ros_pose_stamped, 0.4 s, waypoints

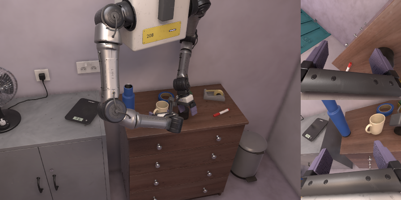R 152 -24 243, -90 15 -40, 21 97 -11, 94. L 122 205 150, 40 11 -91, -91 -7 -41, 94. Base. Camera 1076 -729 1227, -65 45 -61, 54 84 4
right_pose: {position: {x: 0.1519, y: -0.0239, z: 0.2434}, orientation: {x: -0.121, y: -0.827, z: -0.012, w: 0.549}}
right_gripper: {position: 0.0940}
left_pose: {position: {x: 0.1220, y: 0.2048, z: 0.1504}, orientation: {x: -0.722, y: 0.659, z: -0.113, w: 0.180}}
left_gripper: {position: 0.0940}
base: {forward: 0.0000, left: 0.0000, turn_left: 0.000}

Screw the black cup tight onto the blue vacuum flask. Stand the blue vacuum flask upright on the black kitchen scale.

right_pose: {position: {x: 0.0145, y: -0.0456, z: 0.1561}, orientation: {x: -0.054, y: -0.773, z: -0.025, w: 0.631}}
left_pose: {position: {x: 0.0454, y: 0.2519, z: 0.1177}, orientation: {x: -0.734, y: 0.677, z: -0.048, w: 0.037}}
base: {forward: -0.0001, left: -0.0003, turn_left: 0.000}
